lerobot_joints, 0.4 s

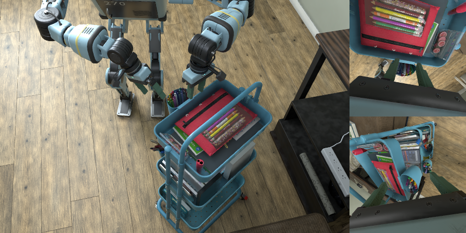R joints 125 2 -89 71 -88 58 -72, 587 154 886, 18 52 -83, -58 -63 -52, 110. L joints -41 135 81 80 101 -90 79, 608 312 928, 5 -4 -100, 70 -71 7, 44. Torso joints 310. Camera 1399 256 1903, -57 -1 -82, -4 100 1
{"right_j1.pos": 124.6, "right_j2.pos": 1.6, "right_j3.pos": -88.8, "right_j4.pos": 71.0, "right_j5.pos": -88.5, "right_j6.pos": 58.0, "right_j7.pos": -71.8, "right_grip.pos": 100, "left_j1.pos": -40.6, "left_j2.pos": 134.6, "left_j3.pos": 80.6, "left_j4.pos": 79.9, "left_j5.pos": 100.9, "left_j6.pos": -90.0, "left_j7.pos": 78.8, "left_grip.pos": 40, "t1.pos": 309.6}

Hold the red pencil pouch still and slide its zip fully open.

{"done": true}
